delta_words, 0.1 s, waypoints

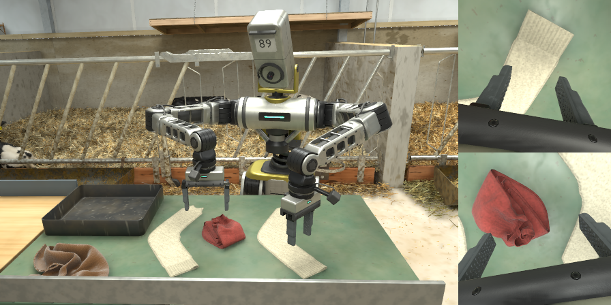R -82 483 957, 0 100 0, -100 0 4, 110. L 173 504 813, 0 100 0, -73 0 -68, 58. Base. Camera 1406, -1 31 95, 100 3 0

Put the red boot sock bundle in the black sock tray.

R right 39 down 2 near 10 ccw 5 L right 21 down 10 near 34 cw 12 open 6 B500500500
